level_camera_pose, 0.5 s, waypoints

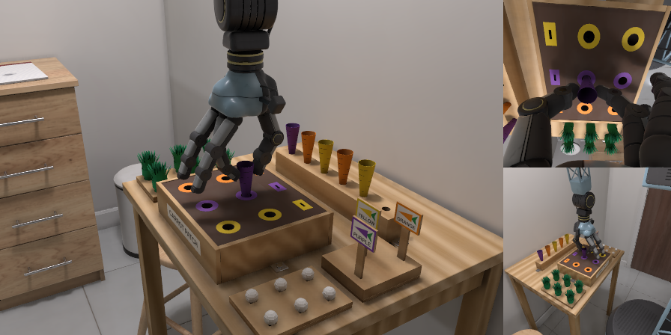R -12 349 768, -1 100 -1, -86 -1 -50, 23, tips 0 -24 176, 30 106 170, 0 22 178, -30 106 170. Camera 472, 0 42 91, 100 0 0
R497587442499600499414499450023t500500500i500500500m500500500r500500500

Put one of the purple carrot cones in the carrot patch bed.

R497589442500600500414500450026t500499500m500502500
